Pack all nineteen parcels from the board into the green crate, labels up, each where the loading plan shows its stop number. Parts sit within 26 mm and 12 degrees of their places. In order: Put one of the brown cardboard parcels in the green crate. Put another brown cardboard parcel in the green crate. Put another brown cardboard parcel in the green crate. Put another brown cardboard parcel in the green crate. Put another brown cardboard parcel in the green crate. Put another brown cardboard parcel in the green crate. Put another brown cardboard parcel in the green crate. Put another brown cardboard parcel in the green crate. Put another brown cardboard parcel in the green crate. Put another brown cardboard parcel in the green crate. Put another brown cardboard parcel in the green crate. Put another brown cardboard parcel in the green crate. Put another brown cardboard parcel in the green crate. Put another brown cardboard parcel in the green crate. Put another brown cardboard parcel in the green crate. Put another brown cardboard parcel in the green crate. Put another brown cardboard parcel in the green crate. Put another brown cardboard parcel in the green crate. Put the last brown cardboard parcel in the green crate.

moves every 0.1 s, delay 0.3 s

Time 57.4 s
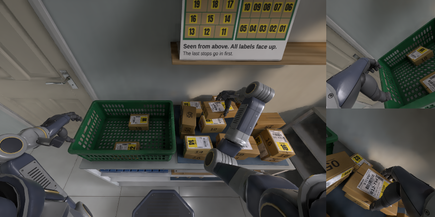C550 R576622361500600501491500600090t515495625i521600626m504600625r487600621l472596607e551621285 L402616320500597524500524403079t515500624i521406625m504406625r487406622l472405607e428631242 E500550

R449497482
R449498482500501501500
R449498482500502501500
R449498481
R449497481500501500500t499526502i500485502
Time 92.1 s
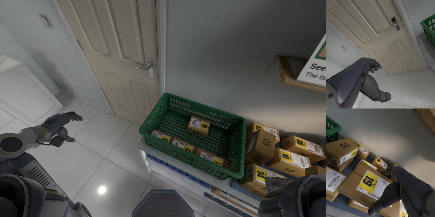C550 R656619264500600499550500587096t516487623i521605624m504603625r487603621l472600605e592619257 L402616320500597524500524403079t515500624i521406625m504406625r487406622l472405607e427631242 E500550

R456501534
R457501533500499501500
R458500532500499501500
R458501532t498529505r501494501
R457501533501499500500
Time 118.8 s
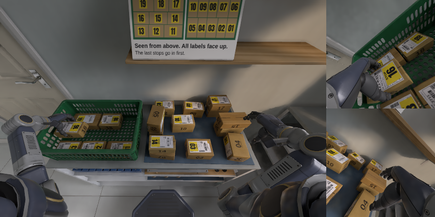C550 R595616321500597525500475597089t515495625i521599626m504599625r488600621l472598605e561632254 L362653345501600500500500400079t516500624i521406625m504405625r487405621l472411609e402617257 E500550

L501498499500500501500
hold
L500500499
L497507499500500501500e498499498
L495515499
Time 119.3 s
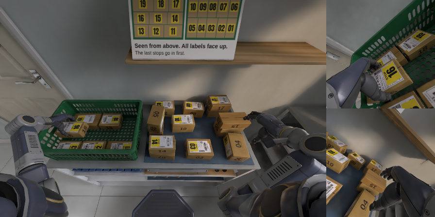C550 R595616321500597525500475597089t515495625i521599626m504599625r488600621l472598605e561632254 L361654345499600500500500400079t516500624i521406625m504405625r487405621l472411609e402617258 E500550

L496522499500499501500
L499526499
L501522499
L501514499
L501506499
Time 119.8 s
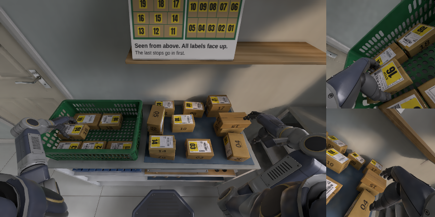C550 R595616321500597525500475597089t515495625i521599626m504599625r488600621l472598605e561632254 L360664345498600500501500400079t516500624i521406625m504405625r487405621l472411609e403618258 E500550

Lt498473499i500515501r501506501
hold
hold
L500501499t499486501i500507501m500504500r500503500l500499500
Lt501500500i499500500m499500500r500500499l500499500
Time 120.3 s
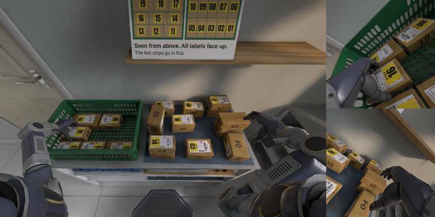C550 R595616321500597525500475597089t515495625i521599626m504599625r488600621l472598605e560632254 L359667346498600500501500400079t515500624i521406625m504406625r488405622l472411609e404618258 E500550

Lt500501500i500499500m500498500r500498500
Lt500503500i500497500m500497500r500497500l500498499
Lt500503500i500496500m500496500r500496500l500496499
Lt500505500i500494500m500496500r500496500l500492497
Li500494499m500496500l499490496
Lt499504500i500493499m500496500l500493497
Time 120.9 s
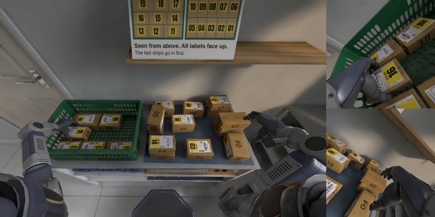C550 R595616321500597525500475597089t515495625i521599626m504599625r488600621l472598605e560632254 L359667346498600499501499400084t516503624i521405626m504403625r488403622l473411609e404618258 E500550

L501500500l500496498
Li500493498m500496500
Li500493498
Lt500499500i500492498
Li500492498m500496500
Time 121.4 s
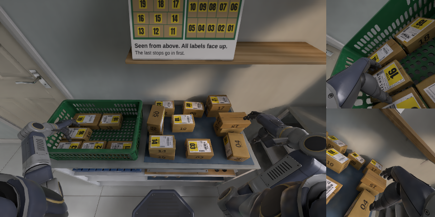C550 R595616321500597525500475597089t515495625i521599626m504599625r488600621l472598605e560632254 L359668345498600500501500400092t515508624i521403627m504400625r487399622l472401605e404618258 E500550

R502503505499500500500t500497500i500503500m500503500r500503500l500503498 L502494500t500499500i500491497
R504508514497500500500 L504483499501500500500t500499500
R507514525495499500500m500503500 L513472494503500500500i501494497m500499500
R511519534494499500500 L525464485504500500500i500499499m500502500
R513522539493500500500 L533461479505501499500i501500500m500503500
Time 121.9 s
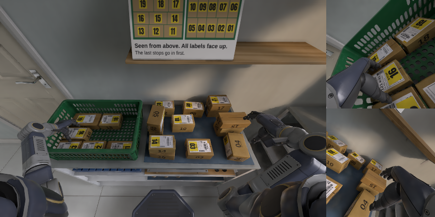C550 R596617323500597524500476597093t515493624i521602625m504600625r488601622l472599605e562632256 L360666345498600500501500400094t515507624i521398626m504397625r487399622l472401605e404619258 E500550

R513524541492500500500 L535461478506501499500i500500499
R512524542492499500500 L535462478506500499500e522512483
R512524543493499499500 L535462479505500499500i500498499
R511521538494500499500 L535462479505501499500
R509516529495500499500 L535462478506501499500i500497499
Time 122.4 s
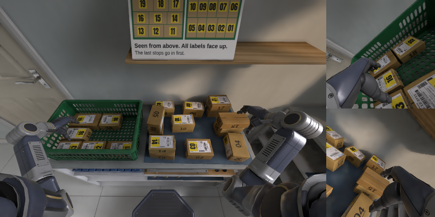C550 R601628342499600510498490600096t515492624i521602625m504602625r488603621l473598605e569628266 L374647337498600509500509400091t515507624i521402626m504399625r488399622l472401605e416627247 E500550

R506510518497500500500 L535462478506500498500
L535462478505500498500i500495498
R500500500 L531466480504501499500
L525473484504501499500
L516482490i500497499
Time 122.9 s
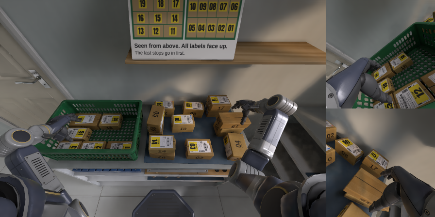C550 R606637358499600499497501600096t515492624i521602625m504602625r488603621l473598605e574623275 L393626326499598520501520402090t515507624i521404627m504399625r488399622l472401605e427631243 E500550

L507492495
hold
Li501495498
hold
R500499499
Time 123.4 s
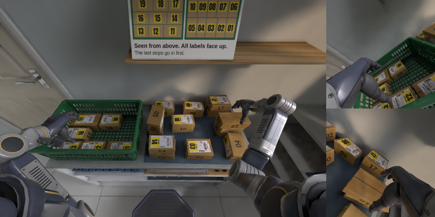C550 R606637358500600500498500600096t515492624i521602625m504602625r488603621l473598605e573623275 L403616321500597525500525403090t515507624i521404627m504399625r488399622l472401605e429631243 E500550

R500501499
R499508499
R499516499500499499500
R499520499
R500519499
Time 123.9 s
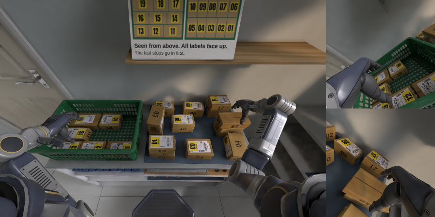C550 R606639358500600500498500600096t515492624i521602625m504602625r488603621l473598605e573623274 L403616321500597525500525403091t515507624i521403627m504399625r488399622l472401605e429631243 E500550

R500511499
R500503499
hold
Rt500505500i500498500m500496500r500496500l500495502
Rt500506500i500497500m500495500r500495500
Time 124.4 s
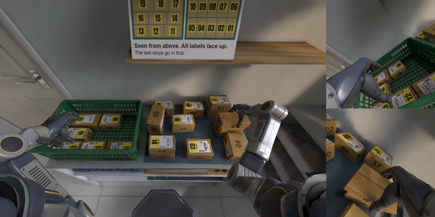C550 R605647358500600500497500600096t515492624i521602625m504602625r488603621l473598605e571625272 L403616321500597525500525403091t515507624i521403627m504399625r488399622l472401605e429631243 E500550

Rt500505500i500496500m500495500r500495500l500495502
Rt500505500i500496500m500495500r500495500l499495501
Rt500500501i500496500m500495500r500495500l499499500
Ri500496500m500495500r500495500
Ri500496500m500495500r499495500
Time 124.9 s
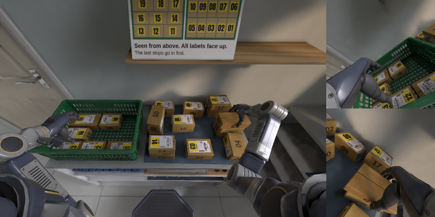C550 R605647358501600500497500600085t515497624i521597626m504596625r488597621l473590609e571625272 L403616321500597525500525403091t515507624i521403627m504399625r488399622l472401605e429631243 E500550

Rt500499500i500496500m500501500r499500500
R500500499500500501500t500509501i500498500m500498500r500499500l499503499
Rt501521502i500493501m500496500r500498500
Rt501529501i500488501m500492500r501496500
Rt500526501i500487501l499501500
Ri500486501m500491500r500495501l499500500
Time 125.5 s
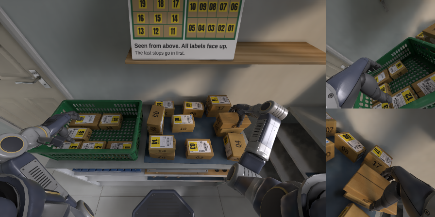C550 R605646358500600500497500600082t515496625i521593625m504594625r487593621l473588610e571625272 L403616321500597525500525403091t515507624i521403627m504399625r488399622l472401605e429631243 E500550

Rl500499500
hold
R499499499l500499500 L502500500500500499500t500505499i500492498m500495500r500495500l500495497
R495491498500500503500 L511499502500500495500r500494500
R490482497500500507500 L522498505499501490500i500493498
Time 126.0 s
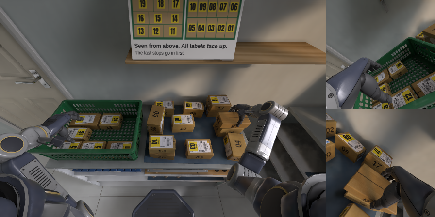C550 R605646358500600501497499600080t516498625i521593626m504593625r487593622l473589609e571625272 L403616321500597525500525403091t515507624i521403627m504399625r488399622l472401605e429631243 E500550

R482478497500500512500r501496500l500502500 L530498507499502486500
R473480495499500517500 L535498508498502483500l499497498
R470482494499501519500 L537499508498502482500
R470483494500501519500 L537499509498502482500
R469483494500500519500 L538499509498502481500e503500500
